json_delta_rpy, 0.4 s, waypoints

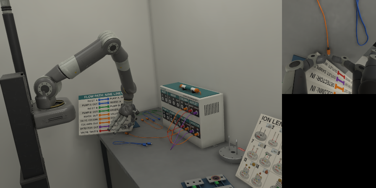R 506 156 53, -12 14 -98, -94 -32 6, 14, tips 0 -20 158, 30 124 157, 0 18 160, -30 125 157. Base. Camera 2 -1414 689, 36 90 -25, 91 -40 -11

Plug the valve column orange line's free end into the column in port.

{"arm": {"position": {"x": -0.1, "y": 0.4, "z": -7.4}, "rotation": {"roll": 0.1, "pitch": -0.1, "yaw": -0.3}, "thumb": {"thumb_x": 0.0, "thumb_y": -0.5, "thumb_z": 0.4}, "index": {"index_x": 0.0, "index_y": 0.3, "index_z": -0.2}, "middle": {"middle_x": 0.0, "middle_y": 0.3, "middle_z": 0.3}, "ring": {"ring_x": 0.0, "ring_y": 0.5, "ring_z": -0.3}}, "base": {"forward": 0.3, "left": 0.0, "turn_left": 0.0}}
